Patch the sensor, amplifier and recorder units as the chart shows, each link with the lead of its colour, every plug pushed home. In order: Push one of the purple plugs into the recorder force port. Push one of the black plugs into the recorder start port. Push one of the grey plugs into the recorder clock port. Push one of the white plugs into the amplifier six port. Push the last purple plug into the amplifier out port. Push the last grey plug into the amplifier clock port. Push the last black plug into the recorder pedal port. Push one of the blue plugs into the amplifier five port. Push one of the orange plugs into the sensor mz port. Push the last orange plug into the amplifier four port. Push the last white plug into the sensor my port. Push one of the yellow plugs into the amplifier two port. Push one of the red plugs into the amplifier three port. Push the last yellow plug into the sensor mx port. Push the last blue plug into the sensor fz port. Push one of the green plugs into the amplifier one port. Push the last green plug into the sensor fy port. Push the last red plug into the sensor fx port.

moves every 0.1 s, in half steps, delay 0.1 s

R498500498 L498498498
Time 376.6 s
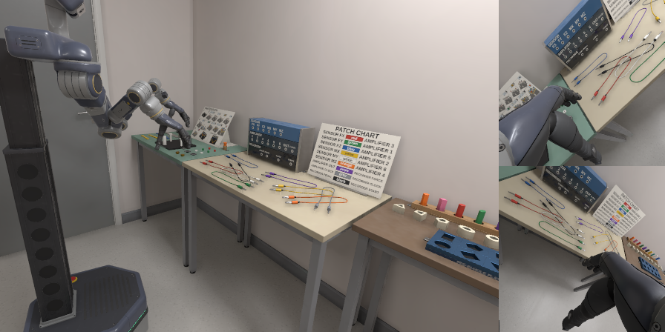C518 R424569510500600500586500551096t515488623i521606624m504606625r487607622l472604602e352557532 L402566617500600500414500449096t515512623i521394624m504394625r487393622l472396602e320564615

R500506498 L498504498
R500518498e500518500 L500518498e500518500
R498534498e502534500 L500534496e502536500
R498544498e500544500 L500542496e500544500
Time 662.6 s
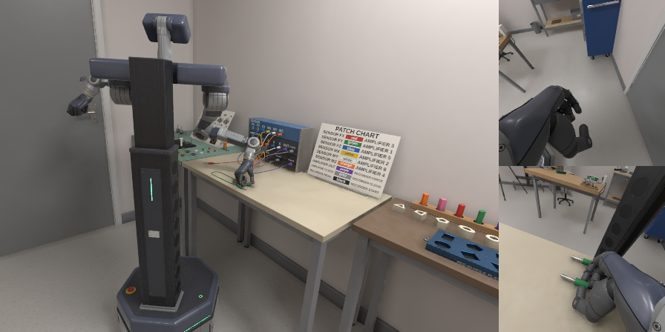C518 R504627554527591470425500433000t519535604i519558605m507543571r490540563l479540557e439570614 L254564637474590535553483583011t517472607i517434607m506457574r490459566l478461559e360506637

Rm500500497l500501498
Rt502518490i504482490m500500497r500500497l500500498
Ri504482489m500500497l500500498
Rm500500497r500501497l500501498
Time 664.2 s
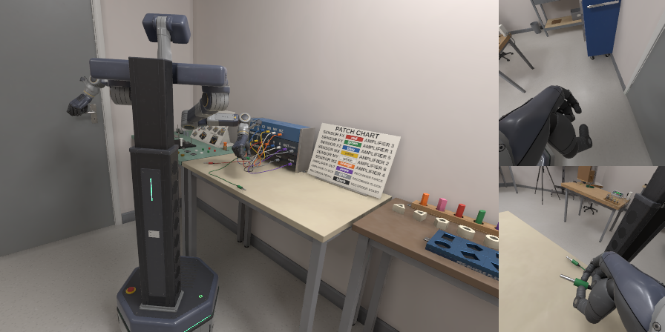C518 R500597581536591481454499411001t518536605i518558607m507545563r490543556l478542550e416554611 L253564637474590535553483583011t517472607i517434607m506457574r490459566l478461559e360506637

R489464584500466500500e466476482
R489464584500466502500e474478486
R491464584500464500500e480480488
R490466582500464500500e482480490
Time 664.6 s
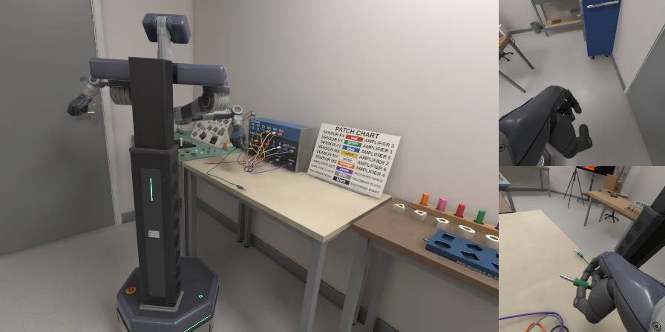C518 R498589601540591490479498402001t518536605i519558607m507545563r490543556l478542550e409549607 L253564637474590535553483583011t517472607i517434607m506457574r490459566l478461559e360506637

R490468582500466500500t502518489i504482488e488480496
R491470584500466500500t502516491i504483490e492482500
R491476584500466500500t501512494i502487493m500500499r500501499e496486502
R491482584500466500500t501509496i502490495r500500499e498490502
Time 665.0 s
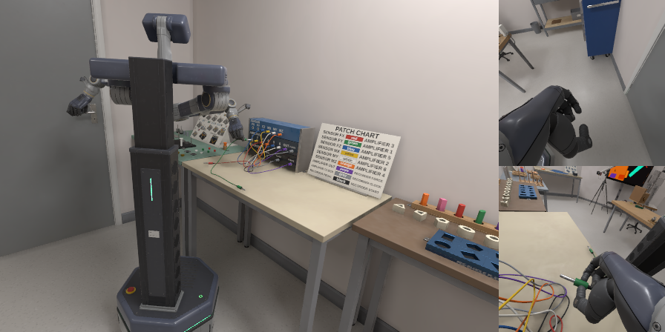C518 R495582621541591500506498400001t518536606i519558607m507545563r490543556l478542550e407545607 L253564637474590535553483583011t517472607i517434607m506457574r490459566l478461559e360506637

R491490584500466500500e500492504
R490498582500466500500t503511494i496490494e504496506
R493504584500466500500t503510495i500491495e506498508
R493512584502466500500t502511494i502490494m500500501e508500508
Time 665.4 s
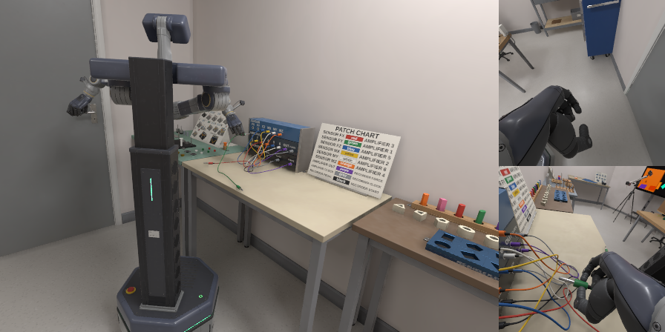C518 R492580640540591510531497405001t518535606i518558607m507545562r490543555l478542550e408544608 L253564637474590535553483583011t517472607i517434607m506457574r490459566l478461559e360505637

R491518584502464500500t502513493i502488493e510506508
R493524584500464500500t502516491i502486491l500500501e514508512
R499532584500468500500t503517490i504485490e522510518
R505540586500470500500t503519488i504483488e530510524
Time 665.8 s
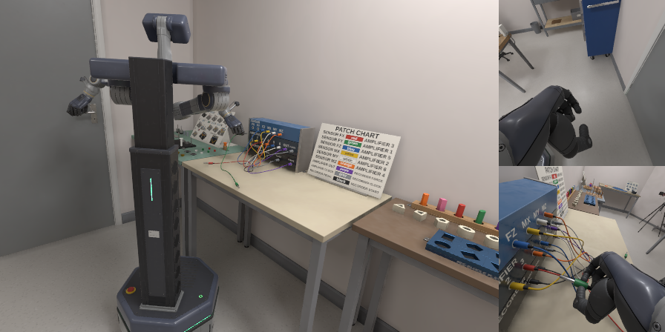C518 R490585661536591520555496417001t518535606i520558608m507545563r490543555l478542550e411546611 L253564637474590535553483583011t517472607i517434607m506457574r490459566l478461559e360505637

R518548576502476500500t503521486i503481486e540514530
R536556558502488500500t503521487i504481487e550516534
R544546540
R540528530
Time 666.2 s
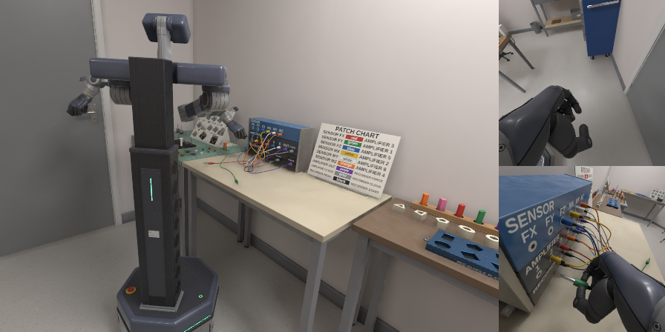C518 R495596677533591524566496425001t518536606i519558607m507545563r490543555l478542551e421548618 L253564637474590535553483583011t517472607i517434607m506457574r490459566l478461559e360505637

R528510520
Rt502517490i503484489m500500499
R504498498t502514493i502487492
Rt501509496i501491495l500500499
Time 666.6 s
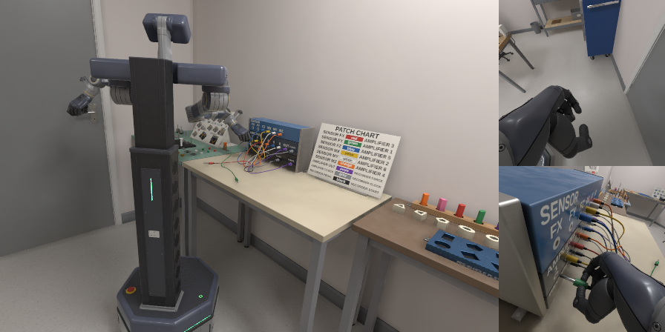C518 R500598680533591525566496425001t518536606i519558607m507545562r490543555l478542551e425549620 L254564637474590535553483583011t517472607i517434607m506457574r490459566l478461559e360505637

hold
Rl501500500
Rt502510495
hold
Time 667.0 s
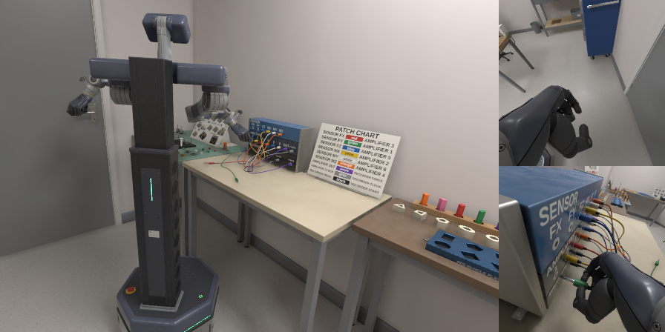C518 R500598680533591525566496425001t518535606i518558607m507545562r490543555l478542550e425549620 L253564637474590535553483583011t517472607i517434607m506457574r490459566l478461559e360505637

R502500500
R502500502
R504498504
R508498506500500502500
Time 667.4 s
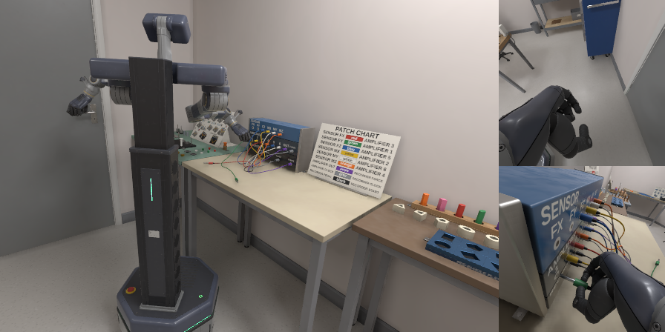C518 R500598681533591525566496425001t519535606i518558607m507545562r490543555l478542550e426549621 L253564637474590535553483583011t517472607i517434607m506457574r490459566l478461559e360505637

R510498506498500504500
R508496504496500506500
R506494502494500506500
R508496502
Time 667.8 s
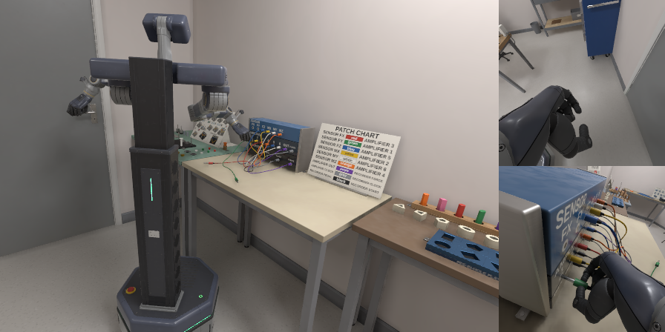C518 R501598683530593523566497425001t519535606i518558607m507545562r490543555l478542550e430546623 L253564637474590535553483583011t517472607i517434607m506457574r490459566l478461559e360505637

R508498504
R508500504500500502500
R508498502
R510498504t501511494i502490494m500500501r500500501
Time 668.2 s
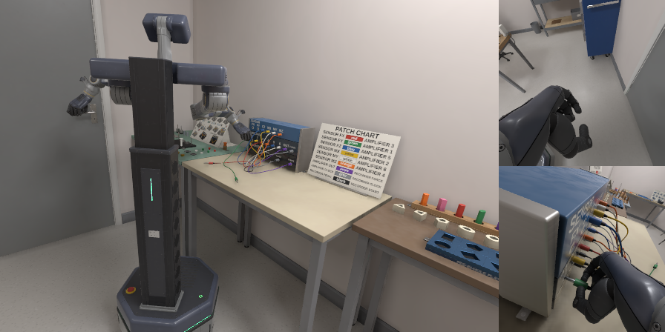C518 R502598684529593521566497425001t518535606i518558607m507545562r490543555l478542550e432546624 L253564637474590535553483583011t517472607i517434607m506457574r490459566l478461559e360505637

Rt502513493i503488493
Rt503515491i503486491
Rt503517491i502483489
R504498502t502519489i498481485
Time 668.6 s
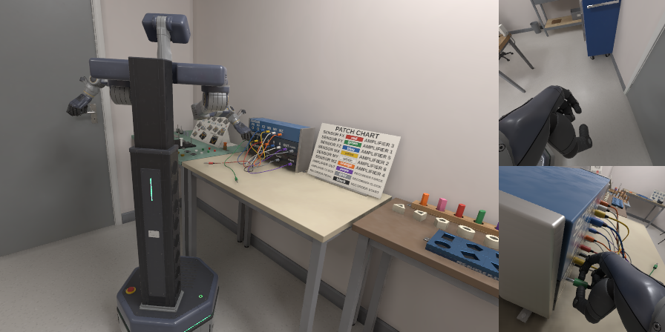C518 R503598684529593521566497425001t518536605i522559608m507545563r490543556l478542551e433546625 L253564637474590536553483583011t517472607i517434607m506457574r490459566l478461559e360505637

Rt503517490i502482487
Rt504518490
Rt505520488i504480486
Rt504516491i503484489m500500499r500501499
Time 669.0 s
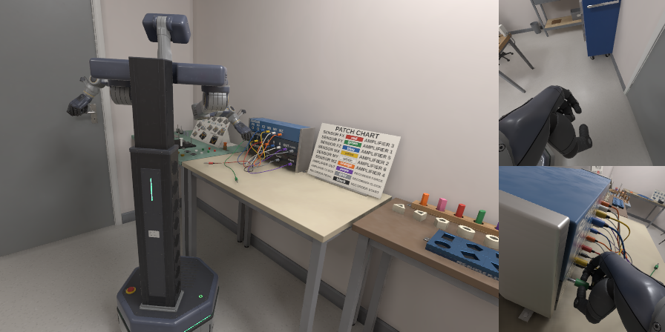C518 R503598685529593522566497425001t517536605i519558608m507545563r490543556l478542551e433546625 L253564637474590535553483583011t517472607i517434607m506457574r490459566l478461559e360505637

R506500500t503512494i502488492m500501498r500501498l500500499
R508500502t503511495i502488493
R510500504t504513494i503487492m499500500r499500500
R512500506t504516492i503485490m500499501l500500501
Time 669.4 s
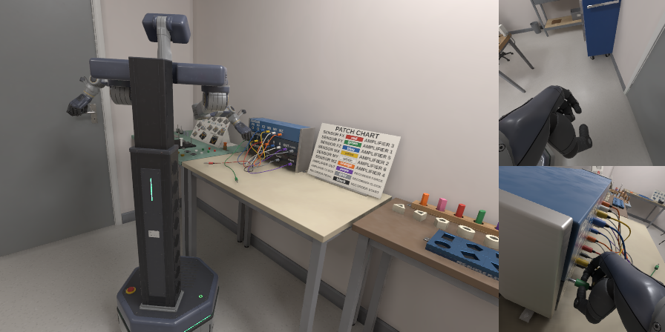C518 R504598685529593521566497425001t517536605i518558607m507546561r490544554l478542550e434546626 L253564637474590535553483583011t517472607i517434607m506457574r490459566l478461559e360505637

R514500506t505518491i504483489
R516500508t505519489i504481487
R518500512t505520488i504481486
R520500514t506520488
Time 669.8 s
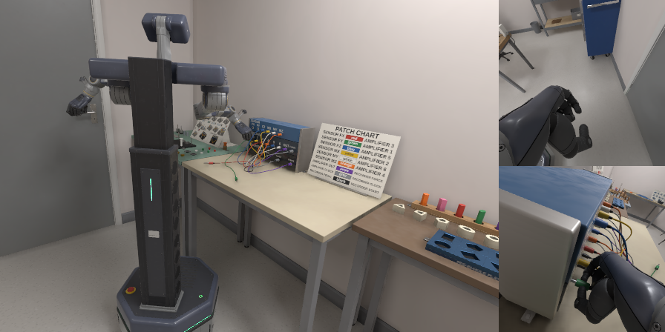C518 R505598686529593521566497425000t516536605i518558607m507545562r489544555l477542551e437545627 L253564637474590536553482583011t517472607i517434607m506457574r490459566l478461559e360505637

R522500514
R520498512
hold
Rt504520488i504481487
